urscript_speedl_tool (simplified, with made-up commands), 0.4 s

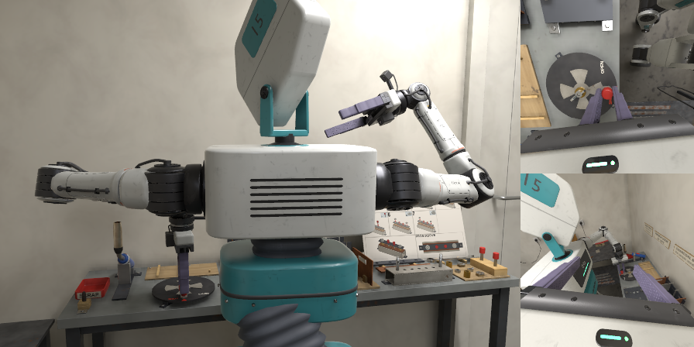R 211 -15 1072, -92 31 -22, -10 36 93, 128. L -215 438 1037, 0 100 0, 30 0 -95, 25. Base. Camera 485, 0 11 99, 100 0 0

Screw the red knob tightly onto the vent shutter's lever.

right: speedl(in_tool([0.000, 0.000, 0.000, 0.00, 0.00, 0.00]), a=5)
right: rq_move(0)
left: speedl(in_tool([0.001, 0.002, 0.000, 0.00, 0.00, 0.12]), a=5)
left: rq_move(175)
set_base([0.000, 0.000, 0.000])
